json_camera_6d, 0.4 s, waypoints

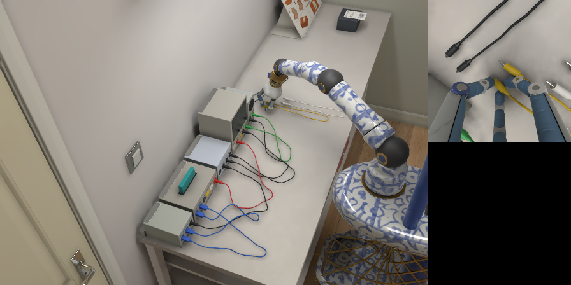R 250 -177 2190, -18 61 77, 90 42 -11, 20, tips 0 -18 147, 16 9 146, -16 9 147. Base. Camera 2287, -8 -70 -71
{"arm": {"position": [0.250, -0.177, 2.190], "rotation": [0.394, -0.676, 0.623, 0.901, 0.419, -0.115], "gripper": 0.020, "thumb": [0.000, -0.018, 0.147], "index": [0.016, 0.009, 0.146], "middle": [-0.016, 0.009, 0.147]}, "base": [0.000, 0.000, 0.000]}

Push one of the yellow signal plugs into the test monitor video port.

{"arm": {"position": [0.248, -0.175, 2.192], "rotation": [0.394, -0.673, 0.626, 0.889, 0.452, -0.074], "gripper": 0.014, "thumb": [0.000, -0.019, 0.147], "index": [0.012, 0.007, 0.146], "middle": [-0.010, 0.006, 0.147]}, "base": [0.000, 0.000, 0.000]}
